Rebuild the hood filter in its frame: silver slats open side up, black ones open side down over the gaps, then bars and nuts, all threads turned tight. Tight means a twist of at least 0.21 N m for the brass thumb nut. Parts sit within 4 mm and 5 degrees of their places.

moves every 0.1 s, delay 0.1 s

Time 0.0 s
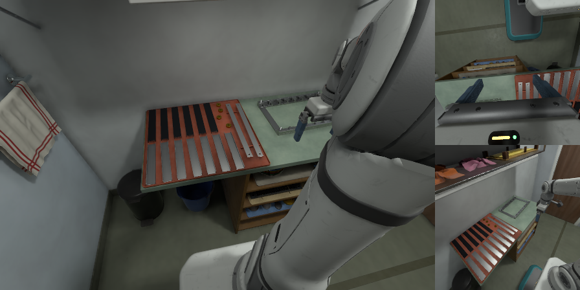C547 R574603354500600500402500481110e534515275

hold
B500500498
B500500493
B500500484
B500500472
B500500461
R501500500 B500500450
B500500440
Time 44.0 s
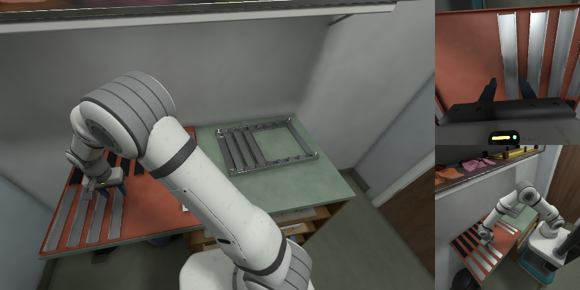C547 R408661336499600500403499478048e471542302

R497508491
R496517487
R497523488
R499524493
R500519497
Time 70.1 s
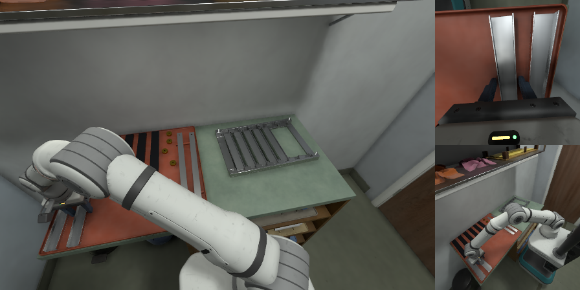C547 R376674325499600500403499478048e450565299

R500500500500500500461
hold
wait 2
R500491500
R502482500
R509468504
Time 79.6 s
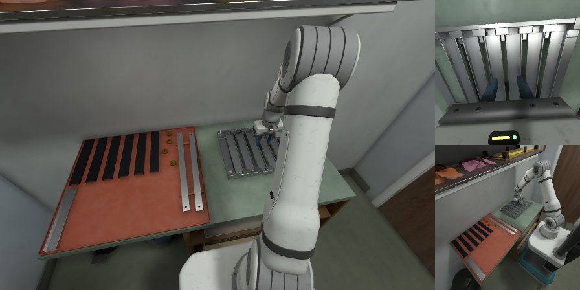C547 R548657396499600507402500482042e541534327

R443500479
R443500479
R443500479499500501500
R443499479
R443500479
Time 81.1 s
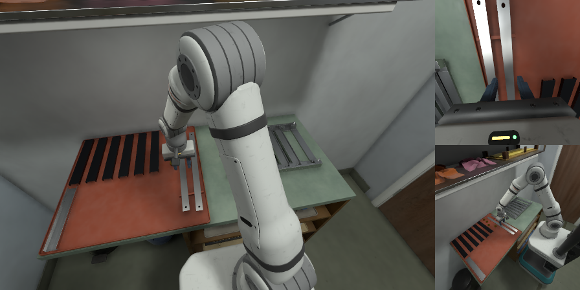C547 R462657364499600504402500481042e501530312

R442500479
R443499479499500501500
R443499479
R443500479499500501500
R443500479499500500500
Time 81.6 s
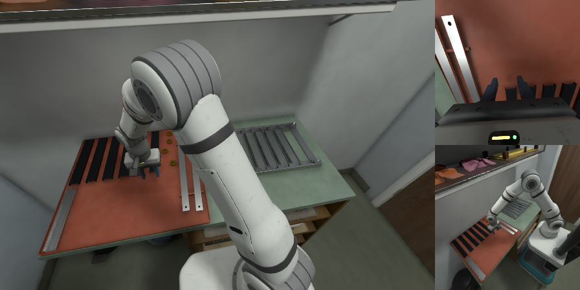C547 R433657353499600503402500481042e487534308

R443500479499500500500
R443500478
R443500478499500501500
R443500479
R443500479
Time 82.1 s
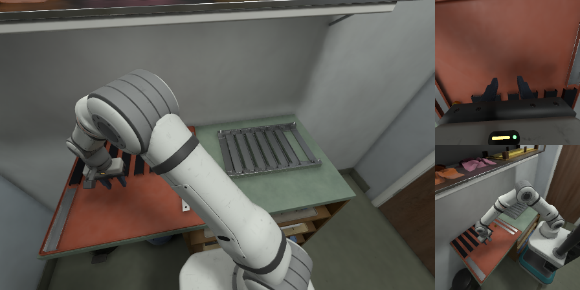C547 R405657342500600501402500482042e472543305

R443501479499499500500
R443502479
R443504480
R445506480
R454506482
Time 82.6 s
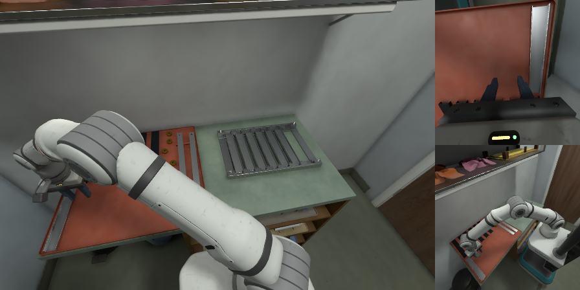C547 R376658332500600500402500481042e455558301

R466506487
R478503492
R487502495
R493501498
R496501499
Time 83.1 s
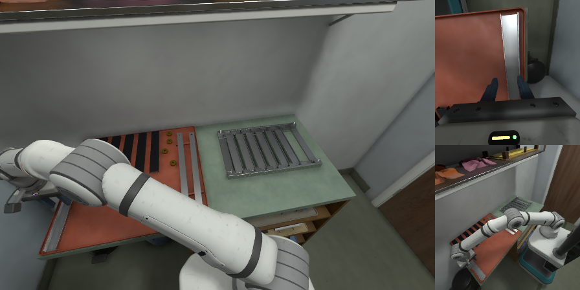C547 R362661326500600500402500481042e446571298

hold
hold
hold
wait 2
R499504496
R497509491
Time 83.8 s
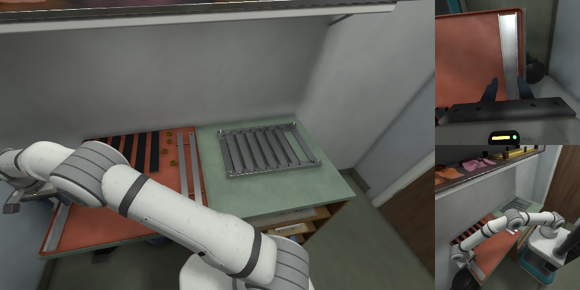C547 R362661326500600500402500481042e445572298

R496517488
R496523489
R498523493
R499519498
R500512500
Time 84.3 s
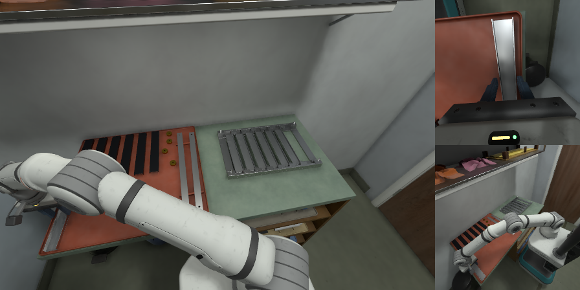C547 R360670322500600500402500481042e443576297

R500509500
R500505500
hold
hold
R500499500499500500460
R500499500499500500460
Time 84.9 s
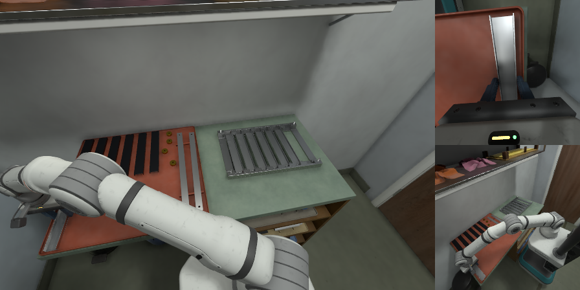C547 R360674322500600500402500481042e442578297

R500500500500500500460
hold
R500500500500500500490
R500500500500500500490
R500500500500500500490
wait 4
R500491500
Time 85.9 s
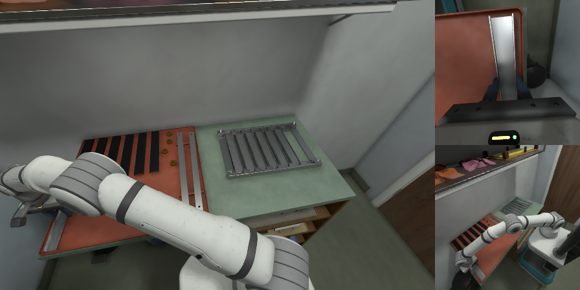C547 R360673322500600499402500481037e442578297

R502481501
R510468504
R521462508
R535464513501501500500
R546474517
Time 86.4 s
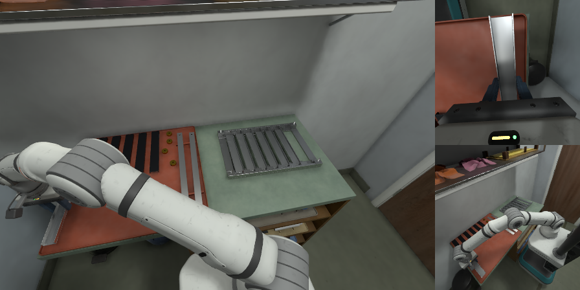C547 R365661324499600500402499481037e446570297

R553485520
R555491521
R556496521
R556498520
R556499520501500500500
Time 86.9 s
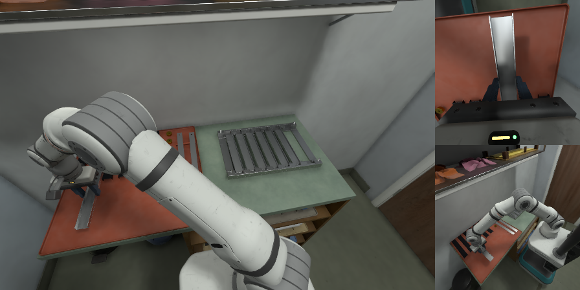C547 R395655335499600500402499481037e466546301

R556499521
R556499521
R555500521
R555500521
R555499521501501499500
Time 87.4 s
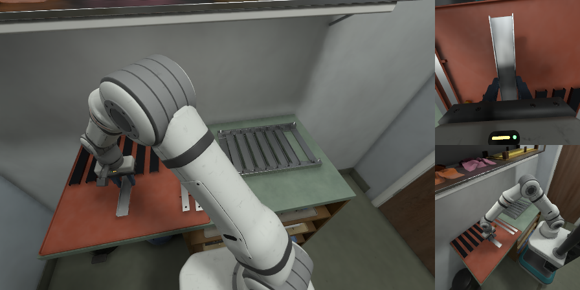C547 R420655345499600501402499481037e478537304

R556499521
R556499521
R556500521501500500500
R555499521
R555499521
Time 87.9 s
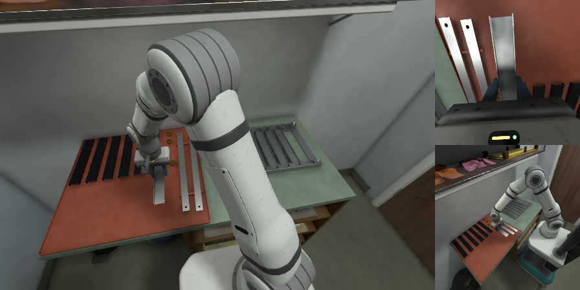C547 R451655356498600503402499482037e496530307

R555499521
R555500521501501499500
R556500521
R556500521
R556499521501500500500
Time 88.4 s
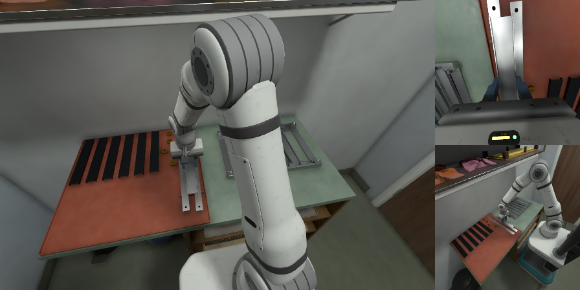C547 R476655366499600503402499483037e506527310

R555500521
R555499521
R555500522
R556499522501501499500
R556500522
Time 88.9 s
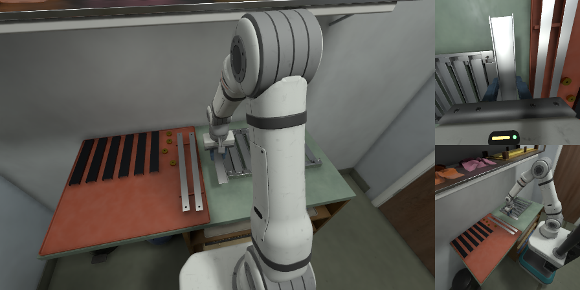C547 R504655376498600504402499483037e519526314

R555500522
R555500522501500500500
R555499522
R556499521
R556500521
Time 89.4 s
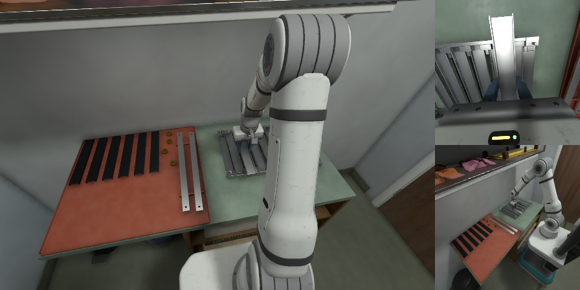C547 R531655387498600506401499483037e531528319

R556500522
R555500521501501499500
R555499522
R555499521
R556501521501500500500
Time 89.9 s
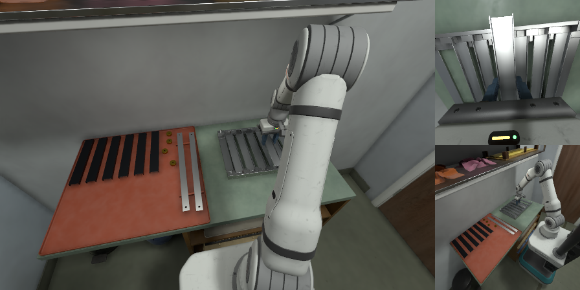C547 R559655398499600506401500484037e544534326

R556502521
R555503521
R553504520
R543505516
R532504512
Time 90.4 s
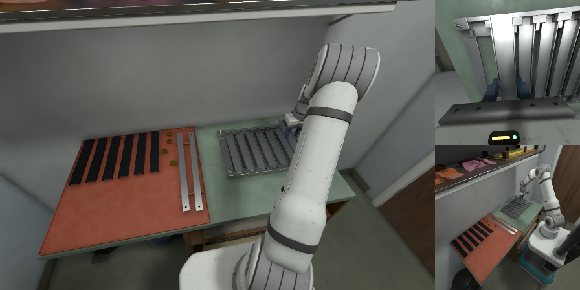C547 R589657409498600507401499484037e560545334

R520502508
R512502505
R507501503
R503501501
hold
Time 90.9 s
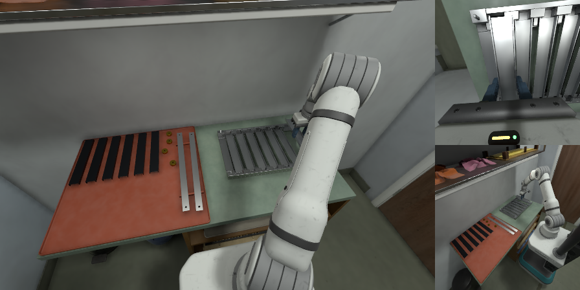C547 R595658412498600507401500484037e563548337

R500499500
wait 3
R502506501
R503513502
R503523501
R502527500
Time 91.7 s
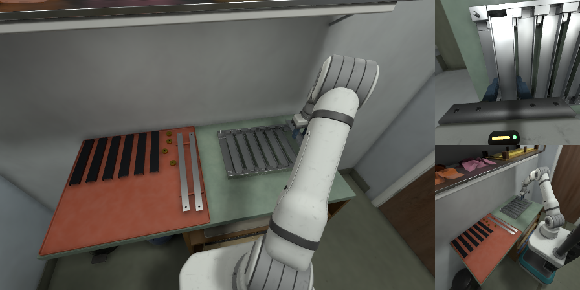C547 R596661412498600507401500484037e564550338

R501525498
R501519498
R500513498
R500509499
R500506499
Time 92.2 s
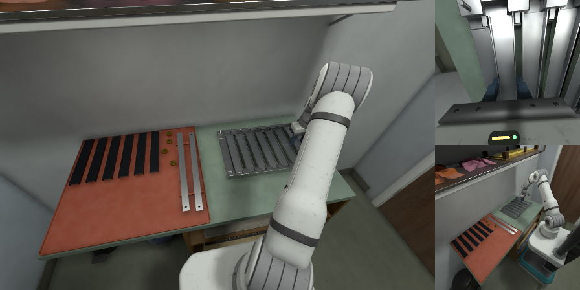C547 R596672412499600507401500484037e566556342

hold
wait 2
R500501500501500500510
R500501500501500500505
hold
hold
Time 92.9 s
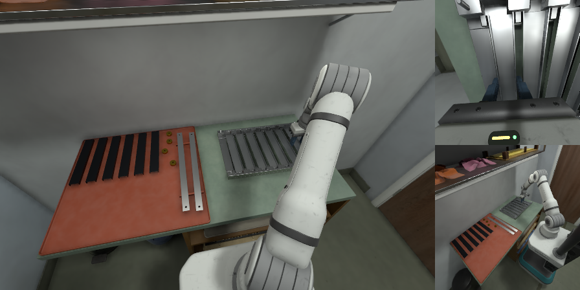C547 R596672412499600507401500484041e566556342

R500494500
R500486500
R493476500
R480469500
R464469500
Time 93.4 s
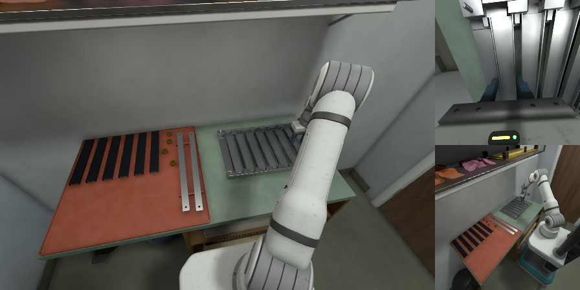C547 R596668412499600507401500484042e565553340

R451477499499500500500
R443486500
R440493500
R440497500499499500500
R441498500
